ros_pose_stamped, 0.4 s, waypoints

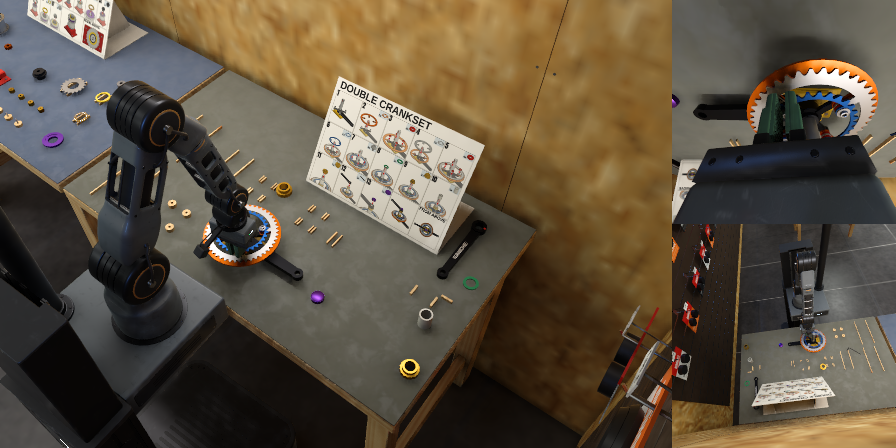R 320 -12 74, 0 0 -100, -15 99 0, 8. Base. Camera -278 -723 1273, 51 36 -78, 58 -82 0
pose: {position: {x: 0.3205, y: -0.0117, z: 0.0743}, orientation: {x: -0.074, y: 0.997, z: -0.002, w: 0.001}}
gripper: {position: 0.0076}
base: {forward: 0.0000, left: 0.0000, turn_left: 0.000}

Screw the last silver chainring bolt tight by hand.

pose: {position: {x: 0.3243, y: -0.0177, z: 0.0743}, orientation: {x: -0.264, y: 0.964, z: -0.001, w: 0.001}}
gripper: {position: 0.0231}
base: {forward: -0.0002, left: 0.0000, turn_left: 0.000}
